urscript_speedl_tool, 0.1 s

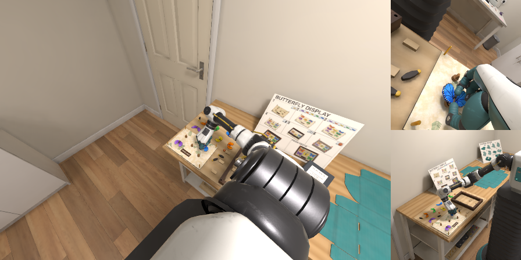R 55 699 469, -3 100 -3, -69 -4 -72, 7, tips 18 30 107, 18 59 110, 6 45 64, -10 42 58, -22 41 52. Base. Head -46 49. Camera 739, 0 75 66, 100 0 0

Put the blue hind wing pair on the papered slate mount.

speedl(in_tool([0.001, -0.001, 0.019, 0.00, 0.00, 0.00]), a=5)
rq_move(255)
set_thumb([0.000, 0.000, 0.000])
set_index([0.000, 0.000, 0.000])
set_middle([0.000, 0.000, 0.000])
set_ring([0.000, 0.000, 0.000])
set_little([0.000, 0.000, 0.000])
set_base([0.000, 0.000, 0.00])
set_head([0.00, 0.00])
